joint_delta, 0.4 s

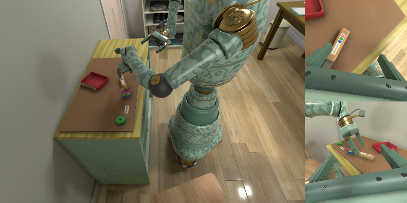R joints -10 80 -52 132 -98 -45 -33, 304 -207 177, 74 67 -7, 67 -72 19, 110. L joints 64 12 -81 87 79 -69 -152, 456 -94 99, 13 -50 -85, -90 -42 11, 110. Torso joints 374. Base. Camera 397 739 728, -6 -67 -74, -99 15 -6

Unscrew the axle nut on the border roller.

R500501500500500500500500 L648484373431708350432500
